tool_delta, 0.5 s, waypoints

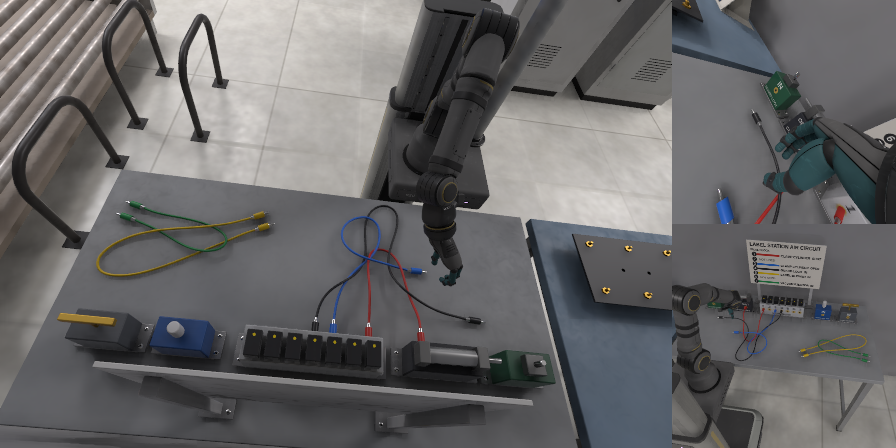R 322 713 325, 4 100 2, 42 0 -91, 29, tips 13 18 105, 20 60 105, 5 60 105. Base. Camera 825, 9 85 52, 99 -11 0

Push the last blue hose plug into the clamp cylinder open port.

R470441528495509559500t500499500i500500500m499500500 B500500500
